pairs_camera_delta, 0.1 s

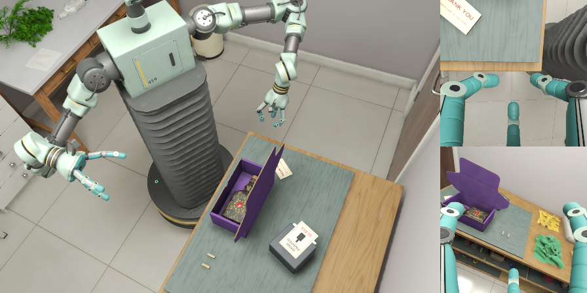R -325 99 1054, 91 40 7, -35 87 -35, 142, tips 0 -82 147, 71 41 147, -71 41 147. L 208 -112 1482, -14 69 71, -99 -3 -16, 49, tips 0 34 145, 27 -16 145, -27 -16 145. Base. Camera 1314, -10 -54 -83

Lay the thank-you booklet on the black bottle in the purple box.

R: position x=+0 y=+0 z=+0 rotation rx=+0.1 ry=+0.0 rz=+0.0 | L: position x=+45 y=-18 z=+23 rotation rx=-0.9 ry=-7.8 rz=+0.4 grip=-3 thumb thumb_x=+0 thumb_y=-4 thumb_z=+0 index index_x=-5 index_y=+3 index_z=-1 middle middle_x=+5 middle_y=+3 middle_z=-1 | base forward=+0 left=+0 turn_left=+0.0
